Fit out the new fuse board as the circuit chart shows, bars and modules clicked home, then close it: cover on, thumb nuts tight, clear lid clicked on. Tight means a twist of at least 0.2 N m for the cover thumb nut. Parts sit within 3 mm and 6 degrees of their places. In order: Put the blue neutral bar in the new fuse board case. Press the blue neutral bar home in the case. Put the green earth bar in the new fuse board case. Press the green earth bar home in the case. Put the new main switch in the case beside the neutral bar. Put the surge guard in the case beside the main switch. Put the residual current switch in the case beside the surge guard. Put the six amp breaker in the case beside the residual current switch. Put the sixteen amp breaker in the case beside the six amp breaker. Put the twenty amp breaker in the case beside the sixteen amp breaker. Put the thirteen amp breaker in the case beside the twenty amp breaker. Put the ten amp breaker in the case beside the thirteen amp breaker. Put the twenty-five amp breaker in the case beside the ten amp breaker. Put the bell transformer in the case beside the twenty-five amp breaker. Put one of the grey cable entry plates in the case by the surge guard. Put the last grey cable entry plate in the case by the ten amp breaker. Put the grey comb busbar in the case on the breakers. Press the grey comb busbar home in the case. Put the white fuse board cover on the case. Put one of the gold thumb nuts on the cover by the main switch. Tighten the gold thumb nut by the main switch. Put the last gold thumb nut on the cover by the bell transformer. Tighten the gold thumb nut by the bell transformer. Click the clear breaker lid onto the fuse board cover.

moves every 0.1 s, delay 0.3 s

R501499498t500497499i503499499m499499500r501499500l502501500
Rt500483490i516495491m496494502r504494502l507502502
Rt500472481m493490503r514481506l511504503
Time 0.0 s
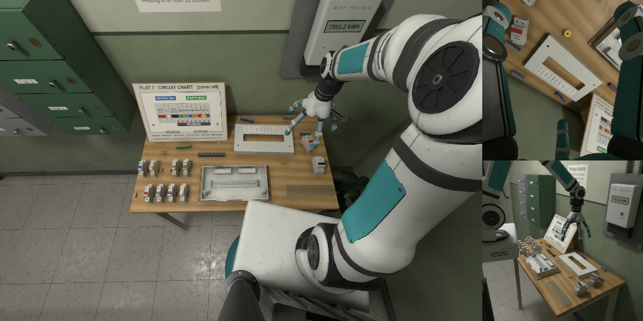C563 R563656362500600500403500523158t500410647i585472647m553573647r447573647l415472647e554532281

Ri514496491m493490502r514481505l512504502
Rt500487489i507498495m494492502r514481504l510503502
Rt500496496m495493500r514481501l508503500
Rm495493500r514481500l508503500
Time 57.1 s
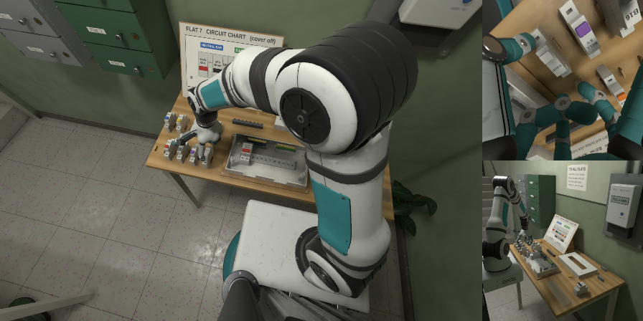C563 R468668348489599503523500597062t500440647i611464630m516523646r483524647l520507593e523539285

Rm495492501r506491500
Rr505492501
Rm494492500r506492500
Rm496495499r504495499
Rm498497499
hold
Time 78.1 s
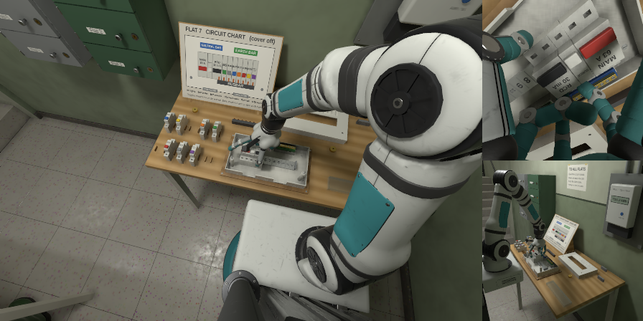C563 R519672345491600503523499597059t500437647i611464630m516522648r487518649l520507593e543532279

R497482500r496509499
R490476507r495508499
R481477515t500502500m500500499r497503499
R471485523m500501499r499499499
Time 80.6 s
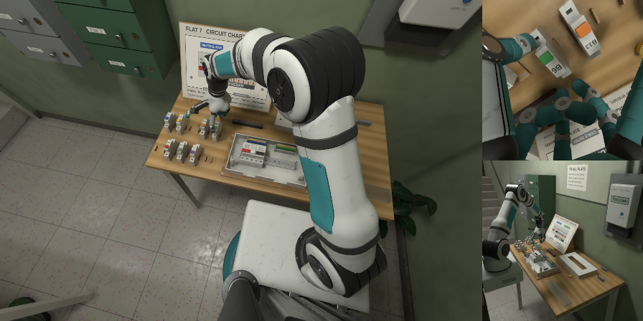C563 R476668379490599503524500597049t500440647i611464630m511515648r488516647l520507593e523549302

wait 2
R502504499
R502509500500500501500
R501513500
R501513499
R500511498
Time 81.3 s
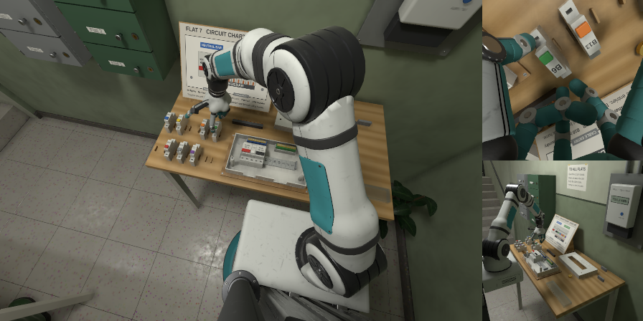C563 R476669379489599503523500597045t500440647i611464630m510513647r490513647l520507593e523550303

R500507497
hold
hold
R501499498
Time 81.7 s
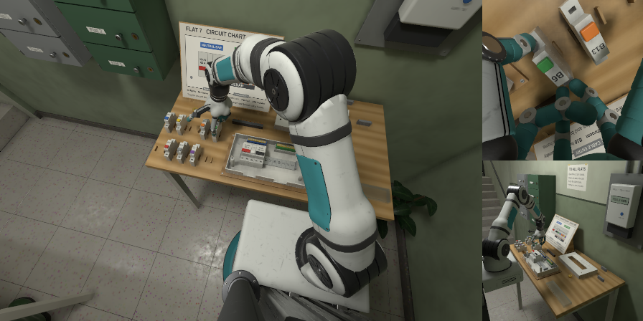C563 R476675379489599502524500597045t500440647i611464630m510513647r490513647l520507593e522552305

hold
Rt500512500m494492499r506492499
Rt500515500
Rm495493498
Rr503496498
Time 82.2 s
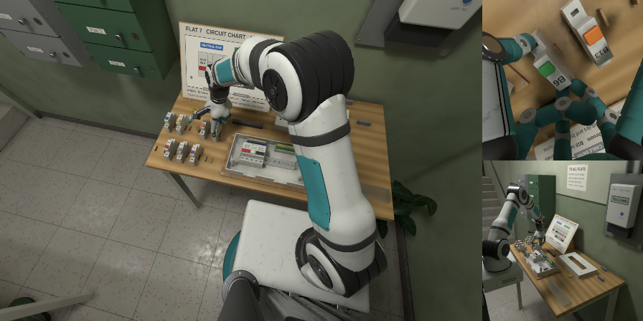C563 R476676379489599502524500597045t500440647i611464630m510513647r490513647l520507593e522552305

Rt500509499r504495497
Rt500513498m494493496r507492495
Rt500516496m491490493r509490492
Rt500518496m488487491r511487490
Rt500520495m487486489r512485488
Rt500523493m486486487r512484487
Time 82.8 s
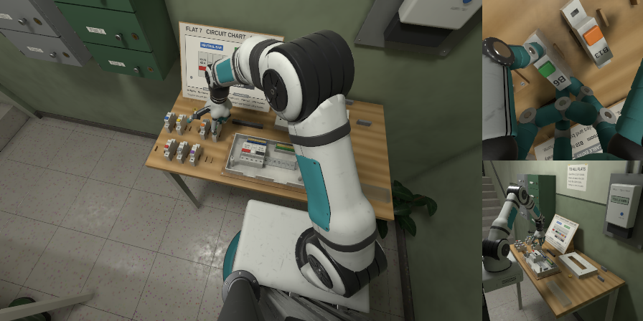C563 R476676379489599502524500597029t500452647i611464630m507508648r494508647l520507593e522552305

hold
hold
R501487499
R501474499
R505464496
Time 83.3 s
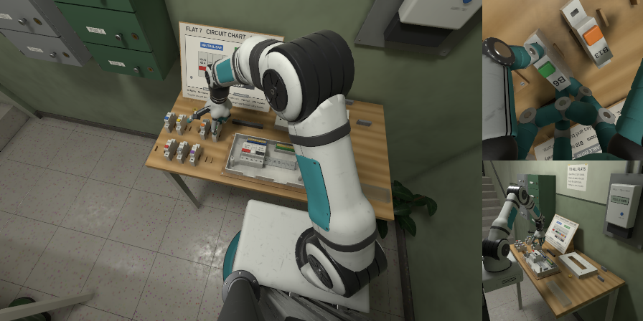C563 R476676379489599502524500597028t500453647i611464630m505508647r494508647l520507593e522552305

R512460491
R524464484
R535472477
R542479473
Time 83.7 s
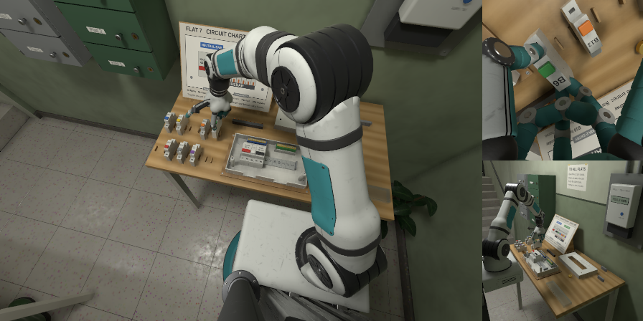C563 R477664378489599503524500597028t500453647i611464630m505508647r494508647l520507593e524548301

R544483471
R544485471
R544485471
R544486471
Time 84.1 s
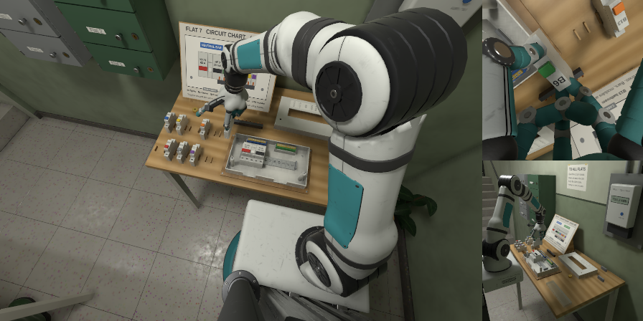C563 R492653368488599503524500597028t500453647i611464630m505508647r494508647l520507593e533537289

R544486471
R545488471
R543494472
R534513478
